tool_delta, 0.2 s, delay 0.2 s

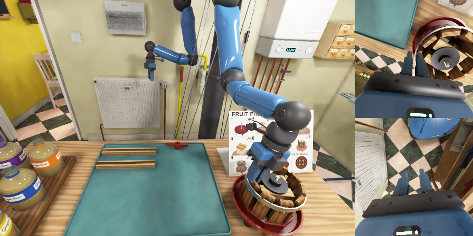R -180 417 1226, 0 100 0, 41 0 -91, 30. L 259 419 342, -15 99 -3, 97 15 20, 13. Base. Camera 617, 2 53 85, 100 -5 0

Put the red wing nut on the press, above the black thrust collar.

R500500500 L568466501500499495526 B500500500
